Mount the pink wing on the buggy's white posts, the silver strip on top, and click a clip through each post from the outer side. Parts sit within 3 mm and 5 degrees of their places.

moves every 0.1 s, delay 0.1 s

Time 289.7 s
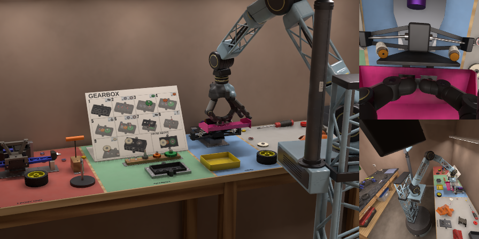C517 R547677831504600503593495536003t500484658i530609669m500510660r470619662e595535753

Rt500501500i500501500m500499500r500501499
Rt500499500m500501500r500499501
Ri500499500
Rt500498500m500502500
Rt500496500i500507495m500506500r500502498
Rt500494500i500511492m500508500r500504496
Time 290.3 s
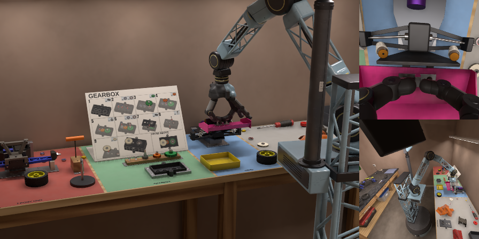C517 R547677831504600503593495536004t500483658i530608670m500511660r470619662e595535753

Rt500495500i500513491r500505496
Ri500509492r500504496
Rt500498500i500506495r500503498
Rt500498500i500503497
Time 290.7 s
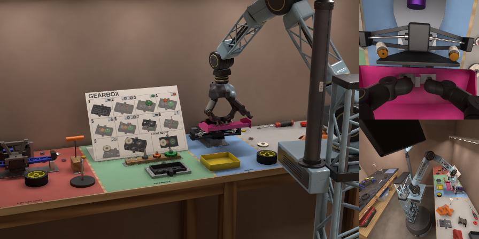C517 R547676831504600503593495536017t500478658i530621660m500518660r470623658e595535753

Rt500499500i500505496m500501500
hold
Rt500501500
Ri500501499
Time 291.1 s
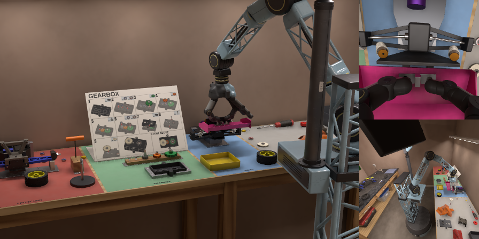C517 R547677831504600503593495536019t500477657i530624658m500519660r470625657e595535753

Rt500498500m500503500
R500495500t500494500m500506500
R500489500t500491501m500509501
R501482500t500488502m500511501
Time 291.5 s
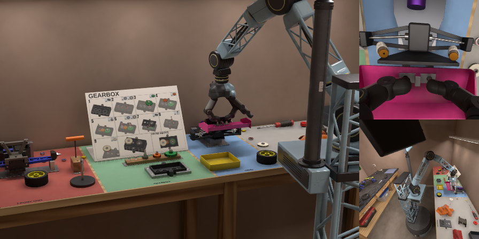C517 R547675831504600503593495536025t500475657i530625657m500523660r470625657e595535753

R501479501t500488503m500511502
R504474505500500501500t500488508m500512507
R509473511501501502500t500488513m500512512
R522477525506503506500t500489515m500510514
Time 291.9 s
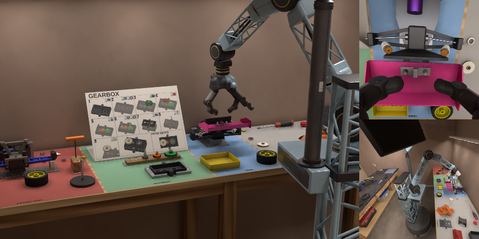C517 R548665832503600504593496536052t500461663i530625657m500536665r470625657e599532750

R533486538511505510500t500489511m500508510
R540499546515506513500t500490506m500511506
R542509548516508514500t500492502m500510503
R540517547513509510500m500507501
